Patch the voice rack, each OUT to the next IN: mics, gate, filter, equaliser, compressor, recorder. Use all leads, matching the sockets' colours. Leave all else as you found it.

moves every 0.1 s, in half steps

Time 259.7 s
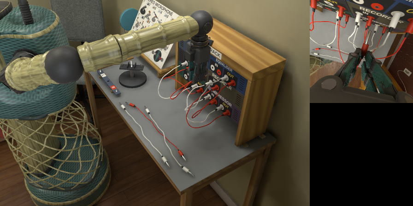C540 R533673503501600501552501414013e426620447

R531508522
R512504510
R504502501
hold
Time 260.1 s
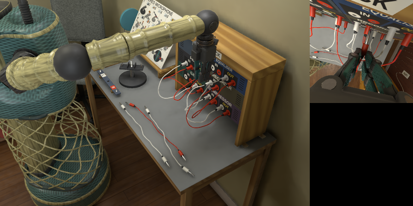C540 R538674505502600501552500415013e430620450

hold
R505500505
R512500510
R515502511
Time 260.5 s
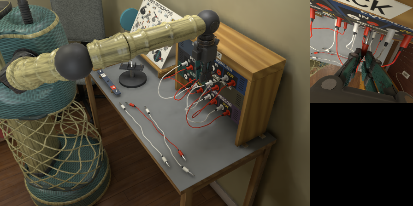C540 R539674506502600501552500414013e431621451

R512502510
R512504510500502498500
R512508510
R512506510
